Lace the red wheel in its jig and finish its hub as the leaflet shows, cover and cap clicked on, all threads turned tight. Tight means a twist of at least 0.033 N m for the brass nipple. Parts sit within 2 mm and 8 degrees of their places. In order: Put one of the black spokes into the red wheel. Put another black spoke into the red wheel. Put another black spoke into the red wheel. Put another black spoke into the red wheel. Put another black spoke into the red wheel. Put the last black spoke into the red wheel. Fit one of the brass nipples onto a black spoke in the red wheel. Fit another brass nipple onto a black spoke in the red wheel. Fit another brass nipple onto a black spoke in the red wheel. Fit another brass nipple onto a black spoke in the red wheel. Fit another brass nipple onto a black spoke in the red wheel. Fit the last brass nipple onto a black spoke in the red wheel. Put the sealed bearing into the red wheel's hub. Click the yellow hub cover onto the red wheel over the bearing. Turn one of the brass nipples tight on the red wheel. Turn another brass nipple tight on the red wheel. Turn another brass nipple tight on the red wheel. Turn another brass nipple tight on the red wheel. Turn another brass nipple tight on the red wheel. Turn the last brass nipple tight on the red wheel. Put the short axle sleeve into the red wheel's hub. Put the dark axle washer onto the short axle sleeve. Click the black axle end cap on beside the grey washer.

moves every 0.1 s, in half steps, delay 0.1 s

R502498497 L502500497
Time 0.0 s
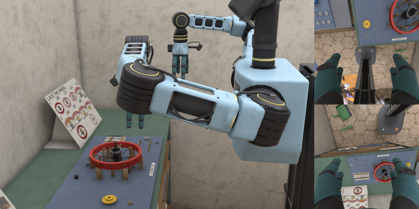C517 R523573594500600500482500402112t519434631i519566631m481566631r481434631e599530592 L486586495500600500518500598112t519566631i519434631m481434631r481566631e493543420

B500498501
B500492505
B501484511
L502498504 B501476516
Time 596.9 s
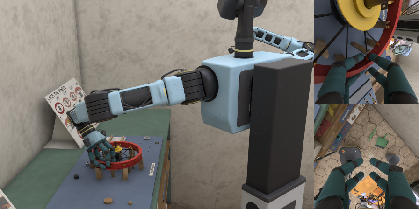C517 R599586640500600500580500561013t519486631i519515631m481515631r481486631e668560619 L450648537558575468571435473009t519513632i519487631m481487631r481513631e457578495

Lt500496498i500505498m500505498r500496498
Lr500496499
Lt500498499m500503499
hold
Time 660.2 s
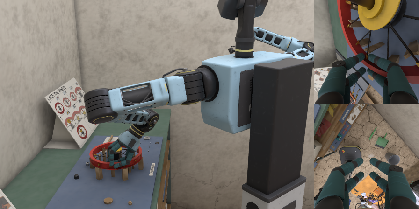C517 R599586640500600500580500561013t519486631i519515631m481515631r481486631e667560619 L456644537439576477575565516006t518510630i519488631m481490630r481510630e457574487

L503386507509488501500t501503501i500498500m500496500
L495382511522470502500t501503501r500504500
L486406522539448505500m500497501r500502501
L480444532553426509500t500502501r500502501e496482510
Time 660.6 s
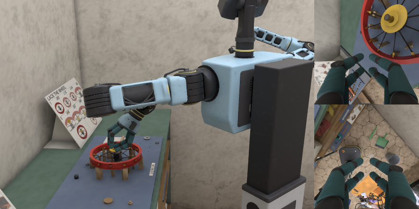C517 R600586639500600500580500561013t519486631i519515631m481515631r481486631e667560619 L457627539441578477572563529011t518513630i519486631m481487630r481513630e457569484

L477476537561412512500e495488520
L475492541564406514500
L476498539564404514500
L476498539564402514500
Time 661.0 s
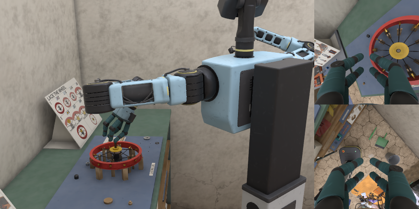C517 R599586640500600500580500561013t519486631i519515631m481515631r481486631e667560619 L453623546448582477540547579012t518514631i519486631m481486631r481514631e457567486

L477498540563400513500
L477498540561400512500
L477498540558400513500
L478498538556398511500
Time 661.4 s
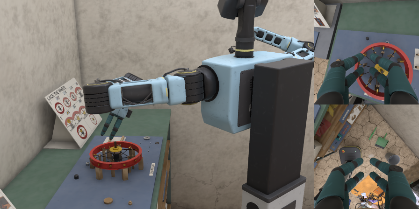C517 R599586640500600500580500561013t519486631i519515631m481515631r481486631e668560619 L448623554456588480475510596013t518514631i519486631m481485631r481514631e456568490

L476498539556398511500
L477500537557398510500e498502518
L477498537556396509500
L478498538554396508500
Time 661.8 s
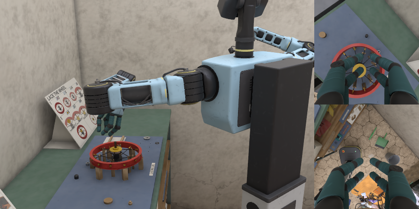C517 R599586640500600500580500561013t519486631i519515631m481515631r481486631e668560619 L444623561462591484425479562013t518515631i519486631m481485631r481514631e456569493

L478498538552394507500
L477498537551394506500
L477498537550394503500
L477498537548394502500
